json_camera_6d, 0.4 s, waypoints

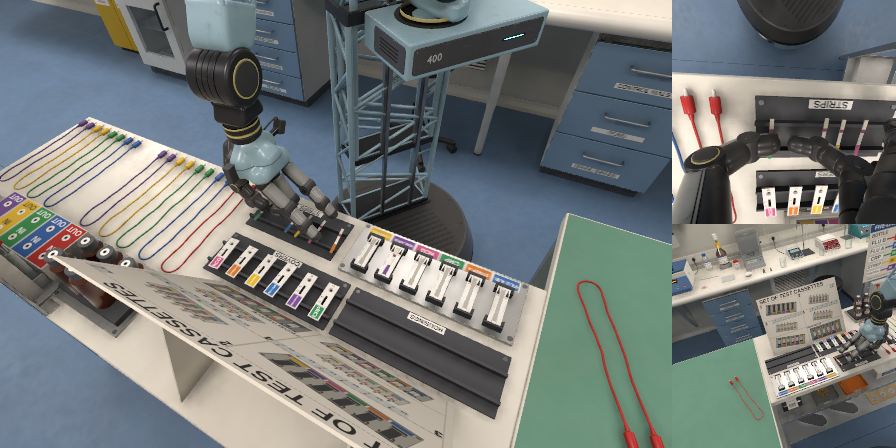R -130 -28 755, 12 69 72, 86 29 -42, 7, tips 0 -17 158, 30 124 157, 0 14 160, -30 125 157. Camera 565, -5 -65 -75
{"arm": {"position": [-0.130, -0.028, 0.755], "rotation": [0.491, -0.669, 0.558, 0.863, 0.285, -0.417], "gripper": 0.007, "thumb": [0.000, -0.017, 0.158], "index": [0.030, 0.124, 0.157], "middle": [0.000, 0.014, 0.160], "ring": [-0.030, 0.125, 0.157]}}

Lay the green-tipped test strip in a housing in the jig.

{"arm": {"position": [-0.133, -0.044, 0.748], "rotation": [0.509, -0.663, 0.548, 0.853, 0.303, -0.426], "gripper": 0.009, "thumb": [0.000, -0.017, 0.159], "index": [0.030, 0.125, 0.157], "middle": [0.000, 0.014, 0.160], "ring": [-0.030, 0.125, 0.157]}}
